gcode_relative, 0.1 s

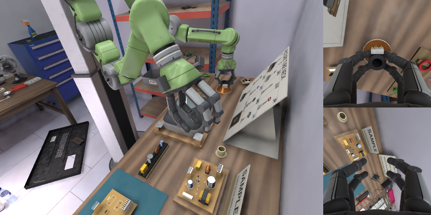R 485 -492 289, 43 -32 -85, 70 -48 53, 46, tips 18 -31 146, 18 31 147, -18 31 147, -18 -31 147. L 596 129 48, 0 0 -100, -100 -3 0, 25, tips 18 21 147, 18 -21 147, -18 -21 147, -18 22 147. Base. Camera 498 -785 557, -26 76 -59, 97 22 -13

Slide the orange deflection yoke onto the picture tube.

T1 G91 G1 X0.0 Y0.0 Z0.0 A0.0 B0.0 C0.0 S46.4
T2 G91 G1 X0.0 Y0.0 Z0.0 A0.0 B0.0 C0.0 S24.9
T2 M100 (thumb) 0.0 2.6 0.1
T2 M100 (index) 0.0 -1.9 0.1
T2 M100 (middle) 0.0 -2.0 -0.3
T2 M100 (ring) 0.0 -1.7 -0.5
